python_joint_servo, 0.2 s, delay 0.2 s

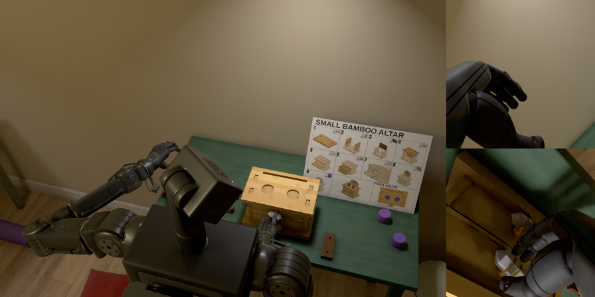R joints -13 12 -31 119 -30 -51 -134, 458 -101 112, 99 -1 12, 12 12 -99, 26, tips 13 20 105, 17 58 105, 4 58 105, -11 59 102, -23 61 92. L joints -10 66 -4 126 10 -18 53, 510 272 266, 66 -24 -71, -67 24 -70, 43, tips 12 -11 104, 18 -67 105, 3 -67 105, -10 -67 102, -24 -69 92. Torso joints 777. Base. Camera -415 -268 1342, 66 25 -70, 30 -95 -6
right.servo_j([-0.220, 0.213, -0.544, 2.082, -0.519, -0.883, -2.330])
right.gripper.move(0.026)
right.move_thumb(0.013, 0.020, 0.105)
right.move_index(0.017, 0.058, 0.105)
right.move_middle(0.004, 0.058, 0.105)
right.move_ring(-0.011, 0.059, 0.102)
right.move_little(-0.023, 0.061, 0.092)
left.servo_j([-0.181, 1.143, -0.066, 2.196, 0.177, -0.308, 0.918])
left.gripper.move(0.043)
left.move_thumb(0.012, -0.011, 0.104)
left.move_index(0.018, -0.067, 0.105)
left.move_middle(0.003, -0.067, 0.105)
left.move_ring(-0.010, -0.067, 0.102)
left.move_little(-0.024, -0.069, 0.092)
torso.move(0.777)
base.move(0.000, 0.000, 0.000)

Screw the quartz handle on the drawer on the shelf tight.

right.servo_j([-0.189, 0.226, -0.547, 2.064, -0.486, -0.877, -2.300])
right.gripper.move(0.001)
right.move_thumb(0.013, 0.029, 0.105)
right.move_index(0.017, 0.054, 0.105)
right.move_middle(0.003, 0.050, 0.105)
right.move_ring(-0.011, 0.050, 0.102)
right.move_little(-0.023, 0.053, 0.092)
left.servo_j([-0.181, 1.145, -0.065, 2.197, 0.178, -0.308, 0.918])
left.move_thumb(0.013, -0.011, 0.104)
